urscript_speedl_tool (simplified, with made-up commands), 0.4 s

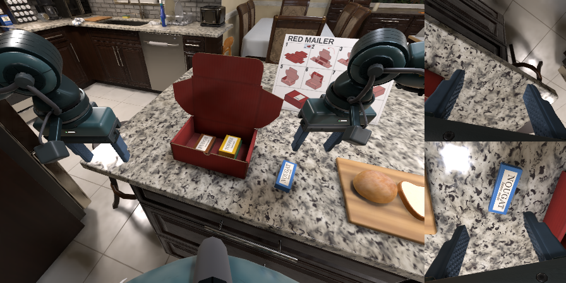R 233 289 308, 0 98 18, -100 0 1, 66. L -230 284 270, 0 98 18, -100 0 0, 71. Base. Head 0 42. Camera 1350, 0 67 74, 100 0 0

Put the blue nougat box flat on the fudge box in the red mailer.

right: speedl(in_tool([0.000, 0.000, 0.000, 0.00, 0.00, 0.00]), a=5)
right: rq_move(102)
left: speedl(in_tool([0.000, 0.000, 0.000, 0.00, 0.00, 0.00]), a=5)
left: rq_move(90)
set_base([0.044, 0.142, -0.296])
set_head([0.00, 0.00])
